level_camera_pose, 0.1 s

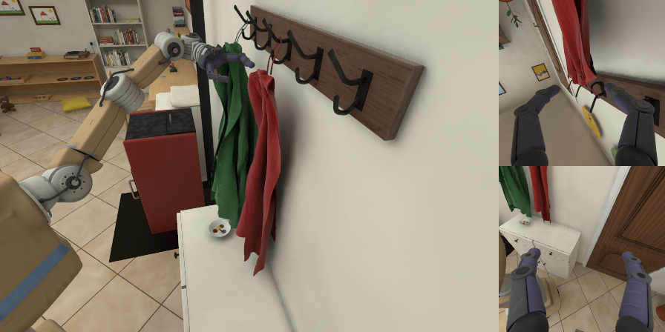R -435 402 -101, 77 47 43, 54 -12 -84, 126, tips 0 -74 146, 0 74 147. L -28 211 709, 66 7 -75, 74 -25 63, 71, tips 0 45 147, 0 -44 147. Camera 1900, 1 60 80, 100 -2 0
R391601225577547543554488416126t500500500i500500500 L493553427566507425574475563071t500500500i500500500

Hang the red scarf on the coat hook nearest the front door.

L499553424567507426573475563072
